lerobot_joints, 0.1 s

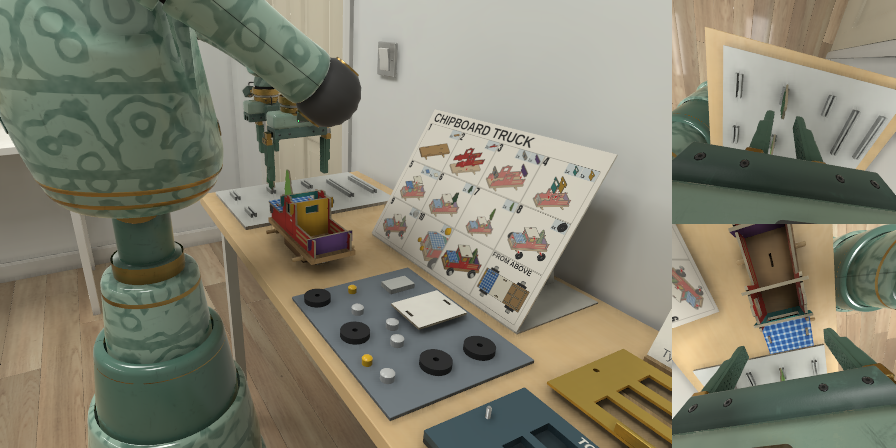R joints 54 0 -85 93 91 -118 31, 305 78 157, 0 0 -100, -99 -15 0, 106. L joints 40 78 -73 117 84 -77 -15, 300 384 133, 0 0 -100, 99 16 0, 28. Torso joints 465. Base. Camera 79 -873 450, 28 88 -39, 95 -31 0
{"right_j1.pos": 53.7, "right_j2.pos": -0.3, "right_j3.pos": -85.0, "right_j4.pos": 93.3, "right_j5.pos": 91.3, "right_j6.pos": -118.3, "right_j7.pos": 30.8, "right_grip.pos": 96, "left_j1.pos": 39.9, "left_j2.pos": 77.7, "left_j3.pos": -73.2, "left_j4.pos": 117.1, "left_j5.pos": 84.5, "left_j6.pos": -76.7, "left_j7.pos": -15.1, "left_grip.pos": 25, "t1.pos": 465.0, "forward.pos": 0.0, "left.pos": 0.0, "turn_left.pos": 0.0}

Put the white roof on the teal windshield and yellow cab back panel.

{"right_j1.pos": 53.4, "right_j2.pos": 9.8, "right_j3.pos": -83.2, "right_j4.pos": 99.4, "right_j5.pos": 91.5, "right_j6.pos": -117.2, "right_j7.pos": 26.1, "right_grip.pos": 96, "left_j1.pos": 39.9, "left_j2.pos": 77.6, "left_j3.pos": -73.2, "left_j4.pos": 117.1, "left_j5.pos": 84.4, "left_j6.pos": -76.7, "left_j7.pos": -15.0, "left_grip.pos": 25, "t1.pos": 465.1, "forward.pos": 0.0, "left.pos": 0.1, "turn_left.pos": 0.0}
